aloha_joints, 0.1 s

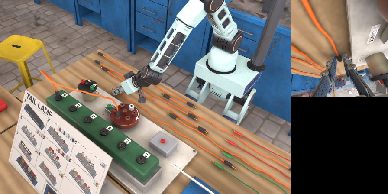R joints 2 36 -13 114 -64 42 -47, 463 -293 23, -1 -71 -71, 100 -1 0, 21. Torso joints 303. Base. Camera 1143 438 905, -57 -47 -68, -65 76 2
[0.032, 0.625, -0.223, 1.983, -1.120, 0.725, -0.821, 0.15, 0.303, 0.000, 0.000, 0.000]

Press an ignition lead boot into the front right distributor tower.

[0.032, 0.627, -0.223, 1.982, -1.120, 0.724, -0.820, 0.08, 0.303, 0.000, 0.000, 0.000]
